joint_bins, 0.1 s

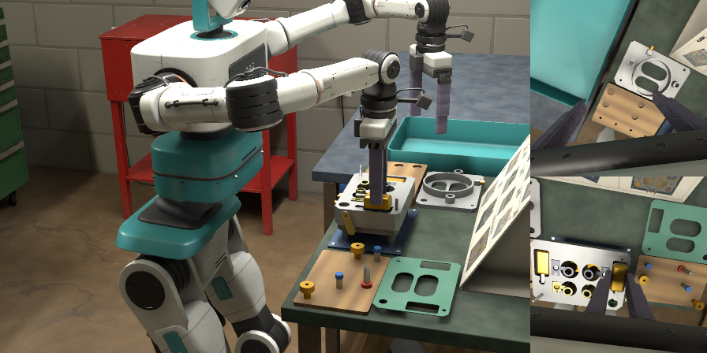R joints 106 31 -98 98 -77 89 -118, 460 -123 116, 1 0 -100, 5 -100 0, 27. L joints 108 48 -96 94 103 -97 81, 483 261 148, 0 0 -100, 59 -81 0, 128. Torso joints 356. Base. Camera 826 -1628 794, -34 86 -38, 93 36 -4

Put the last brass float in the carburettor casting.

127 128 128 128 127 128 128 42 128 128 128 128 128 128 128 254 128 128 128 128
